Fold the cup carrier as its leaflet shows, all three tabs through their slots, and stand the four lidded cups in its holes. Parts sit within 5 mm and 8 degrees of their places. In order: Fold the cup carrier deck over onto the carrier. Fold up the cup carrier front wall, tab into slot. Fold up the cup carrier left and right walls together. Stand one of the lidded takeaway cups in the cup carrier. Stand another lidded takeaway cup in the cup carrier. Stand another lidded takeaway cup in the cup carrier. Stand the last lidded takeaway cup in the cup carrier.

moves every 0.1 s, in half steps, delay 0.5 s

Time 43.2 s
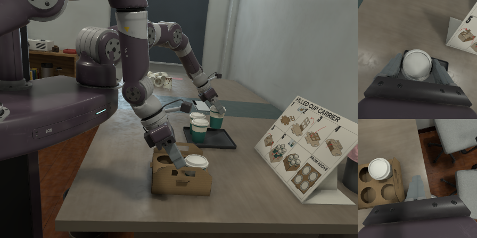C518 R513586419555583500507495400000e465472406 L562586575563576514522500402078e493504518

L456496397498522500500
L456496399498522500500
Re500500500 L456498399498522500500e489462478
L456498399498524500500
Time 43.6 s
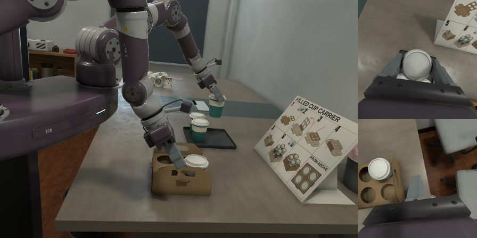C518 R513586419555583499507494400000e465472406 L557571564564576509514500401078e489485513

L456498399498522500500
L456498399498522500500
L456498399498522500500
L456498399498522500500
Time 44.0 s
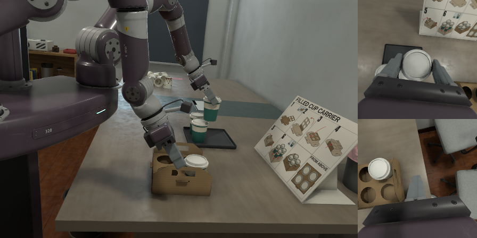C518 R513586419555583500507494400000e465472406 L549571543564576500499501400078e485474506

L456498399498522500500
L456498399500524500500
L454498400500524498500
L454498400498522499500
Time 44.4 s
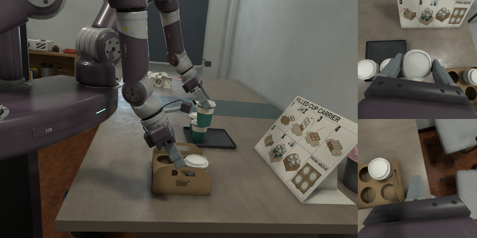C518 R513586419555583499507494400000e465472406 L540571523563577490484501401078e482467500

L454498400498522500500
L454498400498522500500
L454498400498522500500
L455498402498522500500
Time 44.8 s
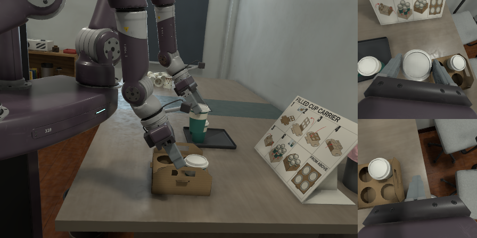C518 R513586419555583500507494400000e465472406 L531571502561577481469501405078e479462493

L455498402500522500500e501494467
L454498400498522500500e502496465
L455498402498522500500e504498462
L456498410498520500500
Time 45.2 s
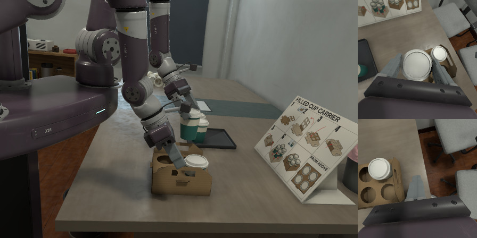C518 R513586419555583500507494400000e465472406 L522571482558577471455501411078e477459486

L470496441500514500500
L486498475
hold
hold
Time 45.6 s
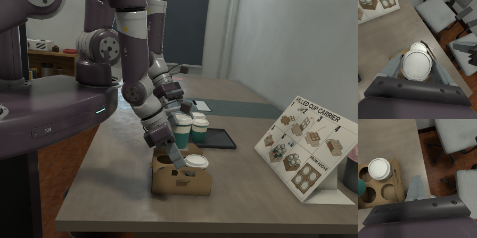C518 R513586419555583500507494400000e465472406 L513571461552577463442501419078e476458478

hold
hold
hold
hold
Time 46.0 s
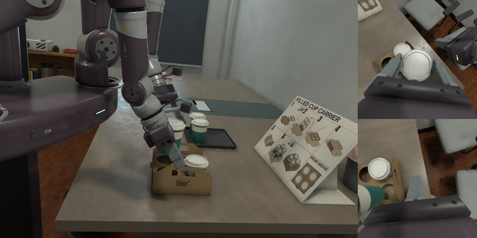C518 R513586419555583500508495400000e465472406 L507571449548577458434501425078e476457471

L498524499
L500554498498498499500
L500572498
L498578500
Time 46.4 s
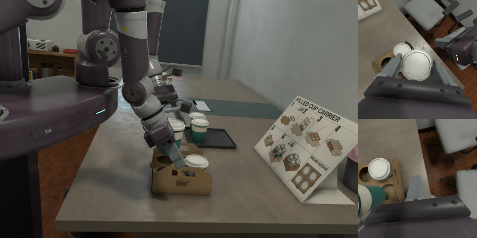C518 R513586419555583500508495400000e465472406 L507571449548577458434500425078e476458472

L496578499502498501500
L494572499
L496558499
L496542499
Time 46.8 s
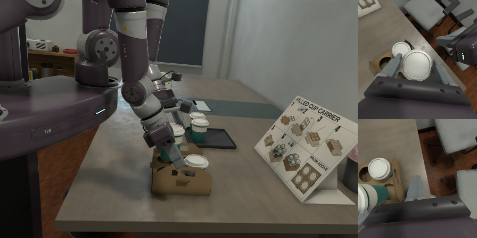C518 R513586419555583500508495400000e465472406 L507577449549576457434500425078e480464474

L496526499
L498514499
hold
L498500500
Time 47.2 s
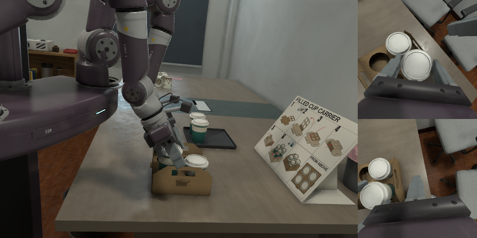C518 R513586419555583500508495400000e465472406 L508594449549576458435500424078e488481479

hold
hold
L498498499500500500514
L498496499500500500508
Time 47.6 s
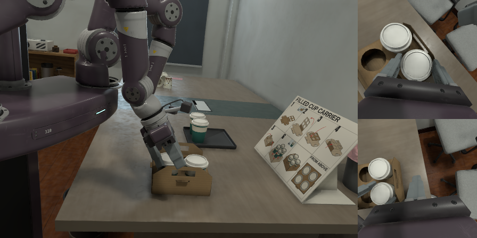C518 R513586419555583500508495400000e465472406 L507600449549577458435500424078e490489481

L498494499
L500488500
L500466498
L499446504502498500500
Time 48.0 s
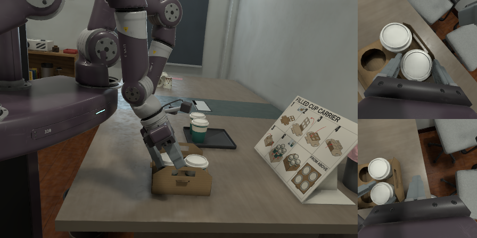C518 R513586419555583500508495400000e465472406 L507601449549576458435500424078e490489481

L508442533500488500500
L517452566500478500500
L523472591500470500500
L526490603500464500500
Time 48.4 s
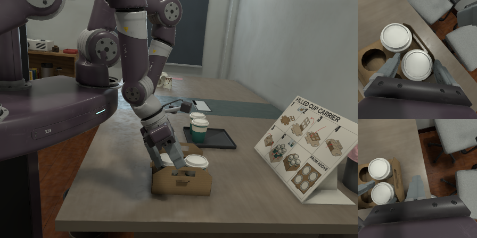C518 R513586419555583500508495400000e465472406 L507600449549576458435500424086e490488481

L527498609500462500500
L527498609500462500500
L525498609502460500500
L523498610502460500500
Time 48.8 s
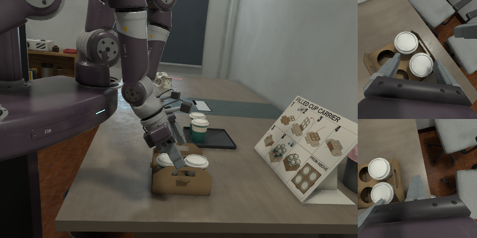C518 R513586419555583500508495400000e465472406 L509589456552577462441500419086e484476482

L524498612502462501500
L524498612502462501500
L524496612502460500500
L524496612500460500500
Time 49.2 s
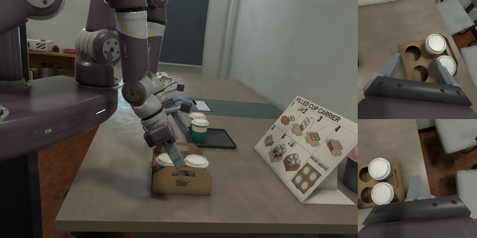C518 R513586419555583500508495400000e465472406 L515587478560576476464499407086e479474491

L524496612502460500500
L522496612502460501500
L521496610502460501500
L521496610502460500500
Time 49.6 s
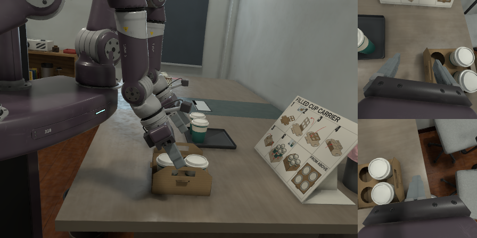C518 R513586419555583500508495400000e465472406 L520587501564577494491500400086e477475496

L521496610502460500500
L519496610502460501500
L519496610502460501500
L519496609502462500500
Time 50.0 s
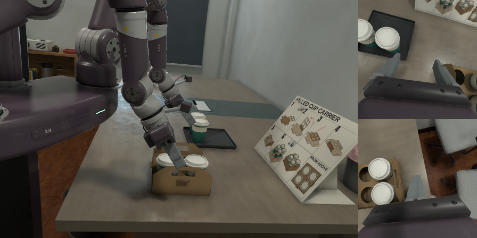C518 R513586419555583500508495400000e465472406 L525587525563577512519499402086e478477500

L517502601502464500500
L514508587502468501500
L508506554502480500500
L501500522502490500500
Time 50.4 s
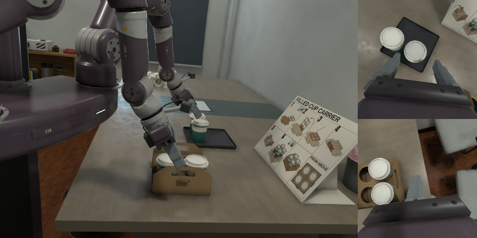C518 R513586419555583500508495400000e465472406 L529587545558577527542499409086e480480505

hold
hold
hold
hold
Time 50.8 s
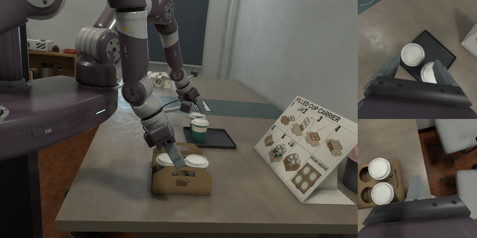C518 R513586419555583500508495400000e465472406 L534588569548577542566499425086e484487510

L503520505500500500503
L509540512
L516550517
L518548516
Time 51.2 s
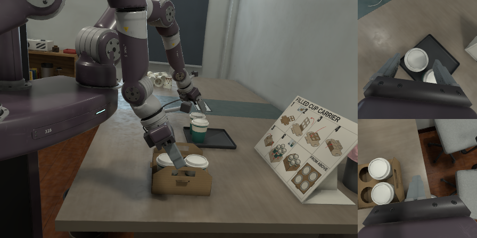C518 R513586419555583500508495400000e465472406 L534588572547577544569500428086e485489510

L511530510
L503508503
hold
hold
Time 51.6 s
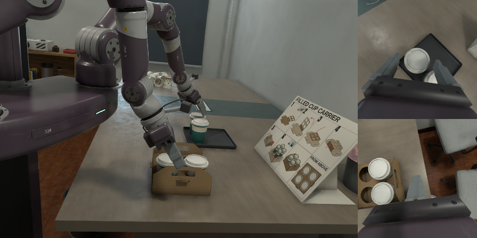C518 R513586419555583500508495400000e465472406 L535593573546577544569500428089e486493512

hold
hold
L500496498500500500486
L498494499
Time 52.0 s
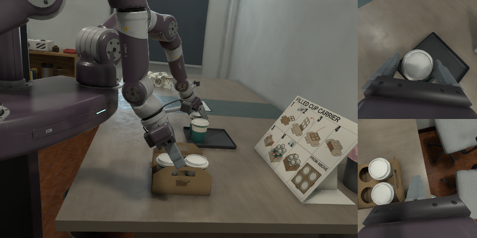C518 R513586419555583500508495400000e465472406 L538600576546577544569500428089e488500514

L497492497
L499488496
L500472498
L498454499502500500496
L497426497
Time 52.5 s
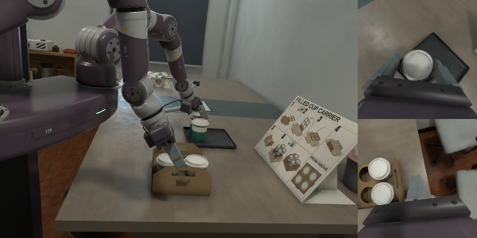C518 R513586419555583500508495400000e465472406 L538599576546577544569500428084e488500514

L499404496
L498394492500502500500
L494400485498508500500
L489434460498520500500
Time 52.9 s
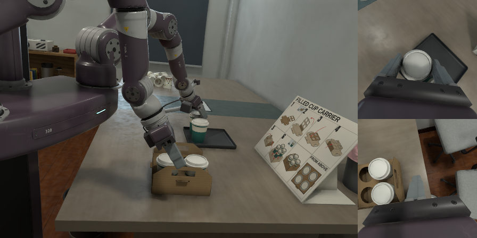C518 R513586419555583500508495400000e465472406 L538597576546577544569500428078e488498514

L480472433500532498500
L477494417500538498500
L476498413500540500500
L476500413498540500500
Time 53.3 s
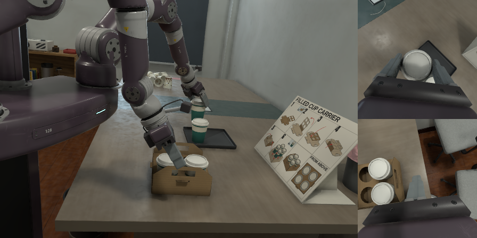C518 R513586419555583500507495400000e465472406 L538579575547576545569500427079e486483510

L474500416498540500500
L474500416498540500500
L476498413500540498500
L474498414500540498500
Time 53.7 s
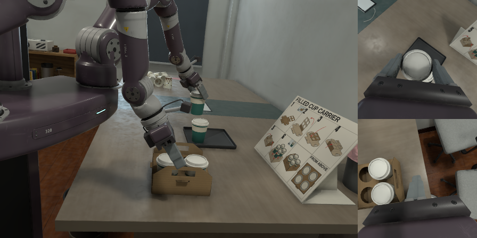C518 R513586419555583500508494400000e465472406 L535571564555576535553500415078e481472507

L474498414498540500500
Re500500500 L474498416498540500500e492486500
L472498416500540500500
L472498414500540498500
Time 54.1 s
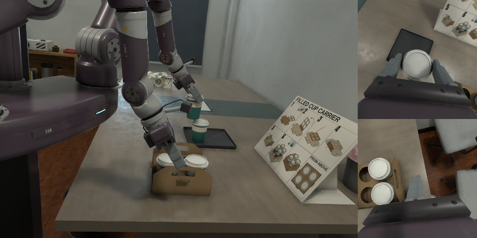C518 R513586419555583500508494400000e465472406 L530571546562577518527500404078e476467504

L472498414498540499500
L472498414498540500500
L470498415498540500500
L470498415500540500500
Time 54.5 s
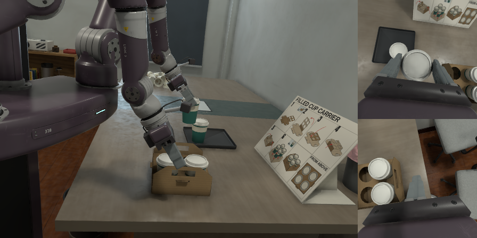C518 R513586419555583500508495400000e465472406 L525571528564577500499500400078e474464502

L470498415500540500500
L470498417498540500500
L470498417498540500500
L468498417498540499500
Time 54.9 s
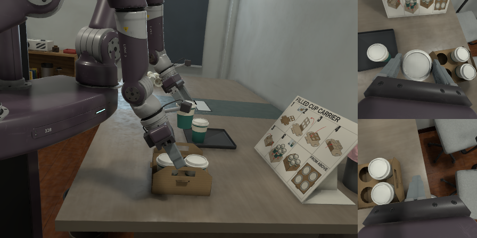C518 R513586419555583500508494400000e465472406 L520571513562577484474500403078e472462500

L468496415498540499500
L468496417500538500500
L470498425500536500500
L478498450498524500500
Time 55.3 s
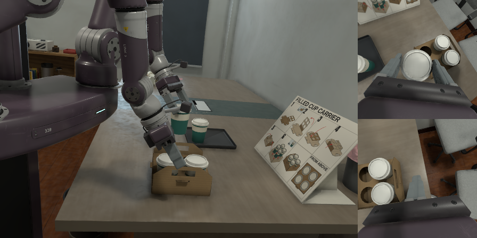C518 R513586419555583500508495400000e465472406 L514571496555577467448501415078e473460497

L491498479
L497498495
hold
hold
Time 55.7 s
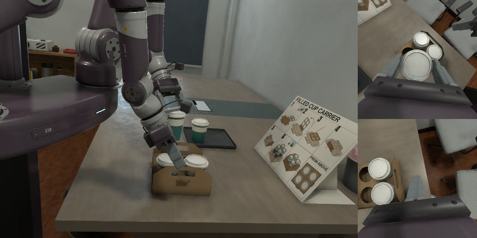C518 R513586419555583500507494400000e465472406 L508571477542577452424501435078e475459492

hold
hold
L498524499
L498554499
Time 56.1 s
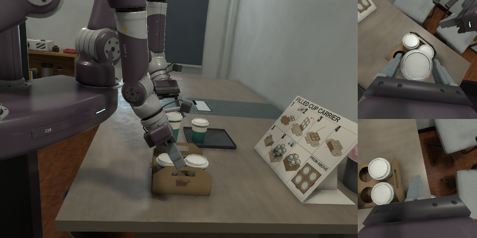C518 R513586419555583500508495400000e465472406 L505571470536577447418500443078e476459491

L498572499
L498578500
L498578499e530580540
L498574499502500500500e527576539
L496558499e520562526
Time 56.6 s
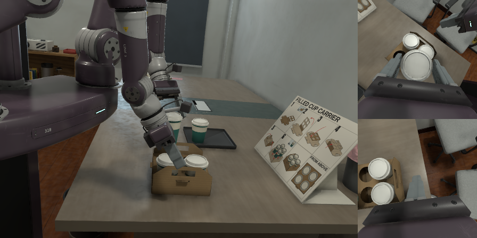C518 R513586419555583500508495400000e465472406 L505571470536577447418500443078e477461492

Re498502500 L498542499e509544514
L498526499
L498514499
hold
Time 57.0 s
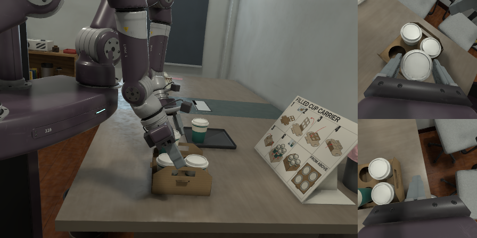C518 R513586419555583500508495400000e465472406 L505587470536576446417499444078e484476501

hold
hold
L498500499500500500514
L498498499500500500508
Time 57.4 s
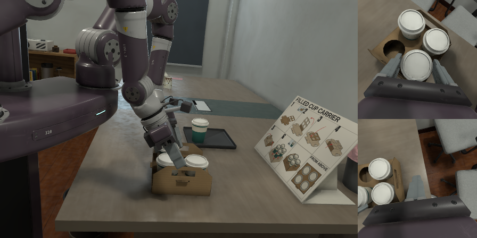C518 R513586419555583500508495400000e465472405 L505599470536576447417500444078e487487505

L498494500
L498488500
L498468499
L500448502500498500500
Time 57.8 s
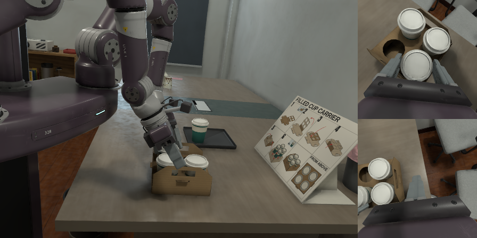C518 R513586419555583500507495400000e465472405 L505600470536576447417500444078e487487505

L510442526500492500500
L521450555500486500500
L531470579500478500500
L536488594500474500500
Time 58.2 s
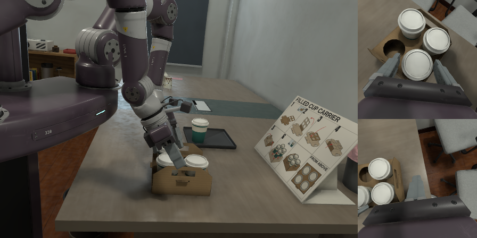C518 R513586419555583500508495400000e465472405 L505599470536576447417500444086e487487505

L538498600500472500500
L538498602500472500500
L538498600500472500500
L538496600502472500500
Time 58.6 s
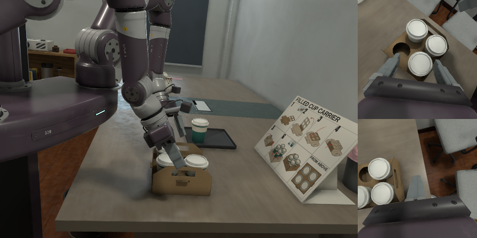C518 R513586419555583500508495400000e465472405 L507589476539577449421500439086e482476503

L538496602502470500500
L538498602502470500500
L536498602502472500500
L536496602502472500500
